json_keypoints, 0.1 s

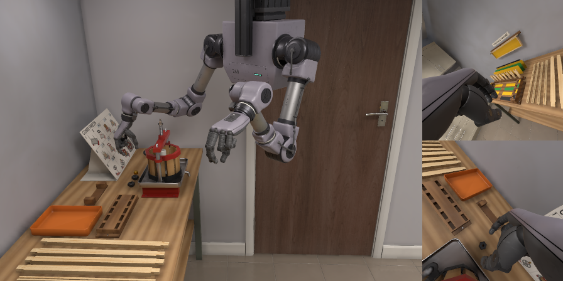R 424 -417 205, -28 19 -94, 84 -43 -33, 32, tips 15 14 124, 23 78 126, 5 44 74, -11 40 66, -27 37 59. L 508 288 410, 29 6 -95, -96 0 -29, 22, tips 15 -28 124, 22 -66 126, 5 -65 125, -11 -40 66, -27 -37 60. Base. Camera 1119 972 815, -61 -71 -36, -75 66 -3
{"right": {"points": [456.7, -440.0, 317.7, 401.7, -406.0, 213.3, 445.3, -428.3, 196.0], "thumb": [15.0, 14.3, 124.2], "index": [23.3, 78.5, 125.5], "middle": [5.0, 43.9, 74.4], "ring": [-11.3, 40.3, 66.4], "little": [-27.0, 37.4, 59.2]}, "left": {"points": [473.1, 280.7, 524.4, 488.2, 288.5, 403.7, 528.5, 288.3, 416.1], "thumb": [15.1, -28.1, 124.3], "index": [22.1, -65.5, 125.6], "middle": [5.0, -65.2, 125.2], "ring": [-11.3, -40.1, 66.0], "little": [-27.0, -37.4, 59.6]}, "base": [0.0, 0.0, 0.000]}

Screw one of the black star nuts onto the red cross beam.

{"right": {"points": [466.0, -441.3, 303.3, 404.8, -417.3, 199.6, 452.3, -429.2, 181.9], "thumb": [15.2, 14.0, 124.0], "index": [23.2, 78.6, 125.5], "middle": [5.0, 43.8, 73.7], "ring": [-11.3, 40.3, 66.5], "little": [-27.0, 37.4, 59.1]}, "left": {"points": [473.2, 280.6, 524.4, 488.3, 288.4, 403.8, 528.6, 288.2, 416.2], "thumb": [15.0, -28.0, 124.0], "index": [22.4, -66.1, 125.7], "middle": [5.0, -64.8, 125.1], "ring": [-11.4, -40.4, 65.7], "little": [-27.0, -37.4, 59.7]}}
